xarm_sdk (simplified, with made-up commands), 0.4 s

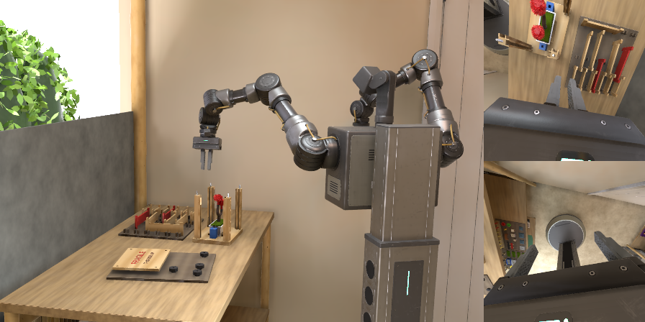R 380 -69 289, 0 0 -100, 0 -100 0, 110. L 479 558 251, -19 8 -98, 42 91 -1, 15. Base. Camera -1728 924 618, 96 -23 -15, -22 -97 2
right.set_servo_cartesian([379.6, -68.8, 289.0, -180.0, 0.0, 0.0])
right.set_gripper_position(850)
left.set_servo_cartesian([478.8, 557.6, 251.1, -179.6, -12.1, 154.8])
left.set_gripper_position(115)
base.move(0.0, 0.0, 0.0)

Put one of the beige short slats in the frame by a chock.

right.set_servo_cartesian([379.8, -69.2, 288.9, -180.0, 0.0, 0.0])
left.set_servo_cartesian([515.4, 601.5, 185.1, -180.0, -0.2, 156.1])
